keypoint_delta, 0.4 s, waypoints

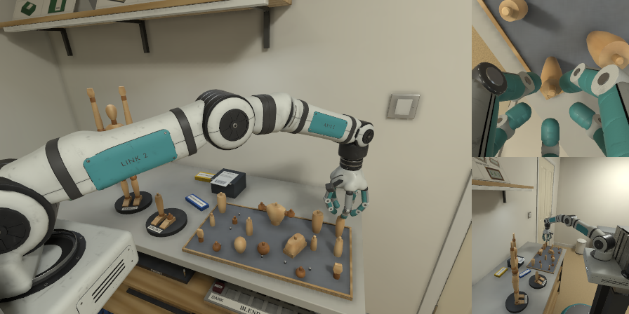R 315 484 650, 0 100 0, 26 0 97, 38, tips 0 -27 147, 26 -8 147, 16 22 147, -16 22 146, -26 -8 146. Camera 600, -2 41 91, 100 4 0

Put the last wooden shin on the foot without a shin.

R497539501501500505499500496t500500500i500500500m500500500r500500500l500500500
